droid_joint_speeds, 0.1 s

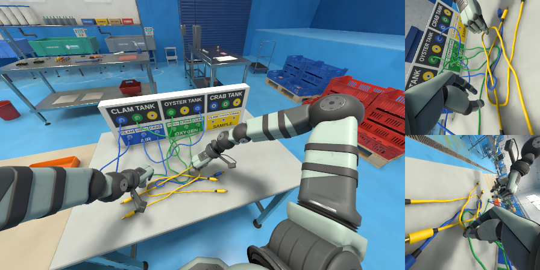R joints 140 47 20 118 7 -19 -112, 453 -181 851, 25 3 -97, 6 100 4, 0, tips 12 35 106, 13 47 106, 5 38 53, -8 36 47. L joints 151 -8 20 124 -5 14 -34, 470 32 883, 22 15 -97, -65 76 -3, 8, tips 13 -25 104, 13 -53 105, 5 -37 63, -8 -34 55. Torso joints 628. Base. Head -27 41. Camera 129 -39 1369, 67 -34 -66, -45 -89 0

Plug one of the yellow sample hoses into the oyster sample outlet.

[0.23, 0.17, -0.21, -0.01, 0.08, -0.19, -0.16, 1.00, 0.000, 0.000, 0.000, 0.000, 0.000, 0.000, 0.000, 0.000, 0.000, 0.000, 0.000, 0.000, 0.00, 0.00, 0.00, 0.00, 0.00, 0.00, -0.01, 0.90, 0.000, 0.000, 0.000, 0.000, 0.000, 0.000, 0.000, 0.000, 0.000, 0.000, 0.000, 0.000, 0.000, 0.000, 0.000, 0.00, 0.00, 0.00]
